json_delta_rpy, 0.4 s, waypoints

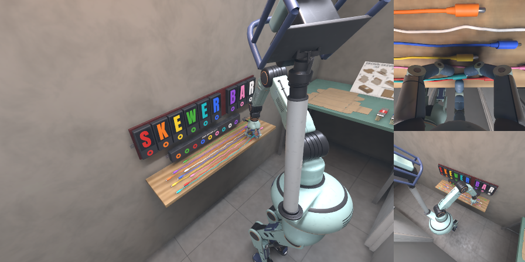R 420 -255 802, 0 0 -100, -51 -86 0, 22, tips 0 -19 133, 16 9 132, -17 10 132. Base. Camera -244 711 1661, 68 -47 -56, -62 -78 -10

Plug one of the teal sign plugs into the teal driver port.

{"arm": {"position": {"x": 0.2, "y": 0.0, "z": -1.4}, "grip": 0.11, "thumb": {"thumb_x": 0.0, "thumb_y": 5.0, "thumb_z": 0.0}, "index": {"index_x": -3.9, "index_y": -2.1, "index_z": 1.0}, "middle": {"middle_x": 4.0, "middle_y": -2.1, "middle_z": 0.9}}, "base": {"forward": -0.1, "left": -0.2, "turn_left": 0.0}}
